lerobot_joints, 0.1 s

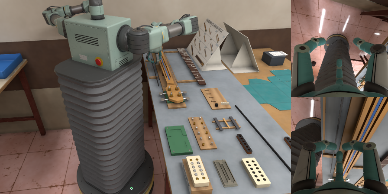R joints 91 20 -106 102 -121 91 -52, 469 -57 65, 2 -3 -100, 31 -95 4, 16, tips 0 -16 133, 14 8 133, -14 8 132. L joints 87 74 -76 122 -128 123 -4, 380 373 188, 0 -1 -100, 98 -18 0, 80, tips 0 48 147, 42 -24 146, -41 -24 146. Torso joints 372. Base. Camera -761 -766 709, 70 46 -55, 53 -85 -2
{"right_j1.pos": 91.3, "right_j2.pos": 19.7, "right_j3.pos": -105.6, "right_j4.pos": 102.1, "right_j5.pos": -121.0, "right_j6.pos": 91.3, "right_j7.pos": -52.3, "right_grip.pos": 12, "right_thumb_x.pos": 0.0, "right_thumb_y.pos": -16.2, "right_thumb_z.pos": 132.7, "right_index_x.pos": 13.7, "right_index_y.pos": 8.1, "right_index_z.pos": 132.5, "right_middle_x.pos": -14.2, "right_middle_y.pos": 8.3, "right_middle_z.pos": 132.3, "left_j1.pos": 87.2, "left_j2.pos": 73.6, "left_j3.pos": -76.3, "left_j4.pos": 122.1, "left_j5.pos": -127.5, "left_j6.pos": 123.1, "left_j7.pos": -4.2, "left_grip.pos": 56, "left_thumb_x.pos": 0.0, "left_thumb_y.pos": 48.2, "left_thumb_z.pos": 146.9, "left_index_x.pos": 41.6, "left_index_y.pos": -24.2, "left_index_z.pos": 146.3, "left_middle_x.pos": -41.3, "left_middle_y.pos": -24.4, "left_middle_z.pos": 146.2, "t1.pos": 371.9, "forward.pos": 0.0, "left.pos": 0.0, "turn_left.pos": 0.0}

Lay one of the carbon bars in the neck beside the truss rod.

{"right_j1.pos": 91.9, "right_j2.pos": 19.2, "right_j3.pos": -108.8, "right_j4.pos": 104.0, "right_j5.pos": -120.4, "right_j6.pos": 88.2, "right_j7.pos": -66.0, "right_grip.pos": 11, "right_thumb_x.pos": 0.0, "right_thumb_y.pos": -16.1, "right_thumb_z.pos": 132.2, "right_index_x.pos": 13.5, "right_index_y.pos": 8.3, "right_index_z.pos": 132.6, "right_middle_x.pos": -14.4, "right_middle_y.pos": 8.2, "right_middle_z.pos": 132.2, "left_j1.pos": 87.2, "left_j2.pos": 73.6, "left_j3.pos": -76.3, "left_j4.pos": 122.1, "left_j5.pos": -127.5, "left_j6.pos": 123.1, "left_j7.pos": -4.2, "left_grip.pos": 56, "left_thumb_x.pos": 0.0, "left_thumb_y.pos": 48.1, "left_thumb_z.pos": 147.0, "left_index_x.pos": 41.8, "left_index_y.pos": -24.3, "left_index_z.pos": 146.3, "left_middle_x.pos": -41.7, "left_middle_y.pos": -24.5, "left_middle_z.pos": 146.1, "t1.pos": 371.9, "forward.pos": 0.0, "left.pos": 0.1, "turn_left.pos": 0.0}
